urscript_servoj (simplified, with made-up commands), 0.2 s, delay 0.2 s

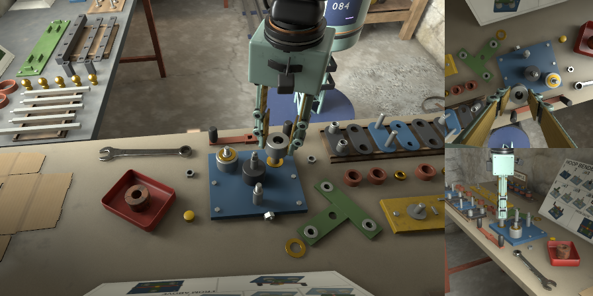R joints 25 49 99 0 32 0, 759 -349 89, 0 0 -100, -42 -91 0, 49. Torso joints 166. Camera 1179 -469 562, -65 0 -76, 6 100 -5
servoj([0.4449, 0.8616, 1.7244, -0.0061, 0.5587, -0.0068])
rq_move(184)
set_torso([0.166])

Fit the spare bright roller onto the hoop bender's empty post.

servoj([0.4450, 0.8695, 1.7221, -0.0057, 0.5538, -0.0072])
rq_move(198)
